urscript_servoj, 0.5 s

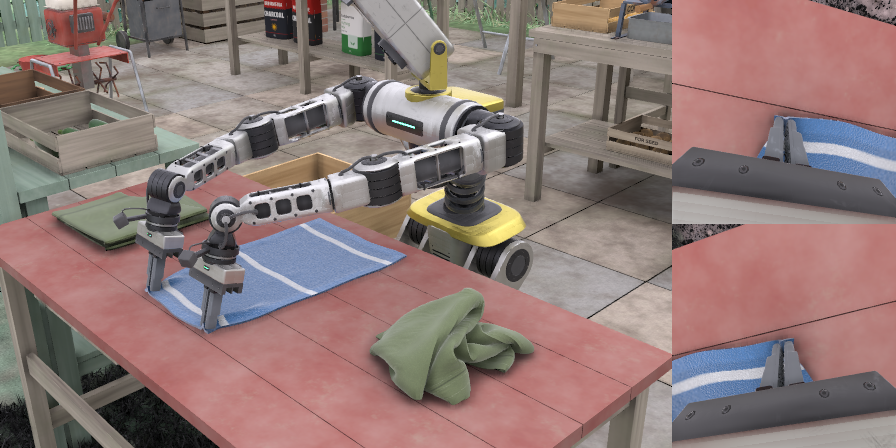R joints 83 6 -82 28 75 -72 21, 675 -139 817, 27 2 -96, 4 -100 -1, 4. L joints 86 -4 -97 25 84 -70 35, 664 67 817, 29 2 -96, 6 -100 -1, 4. Torso joints 318. Base. Camera 1290 1308 1609, -55 -73 -40, -79 61 -3
servoj([1.4421, 0.1030, -1.4337, 0.4932, 1.3124, -1.2550, 0.3597]) # right
rq_move(246) # right
servoj([1.4967, -0.0638, -1.6864, 0.4413, 1.4683, -1.2162, 0.6040]) # left
rq_move(245) # left
set_torso([0.318])
set_base([0.000, 0.000, 0.0000])

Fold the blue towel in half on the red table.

servoj([1.4464, 0.1712, -1.4375, 0.6402, 1.3024, -1.2883, 0.4364]) # right
rq_move(255) # right
servoj([1.5188, 0.0005, -1.6877, 0.5836, 1.4589, -1.2379, 0.6723]) # left
rq_move(247) # left
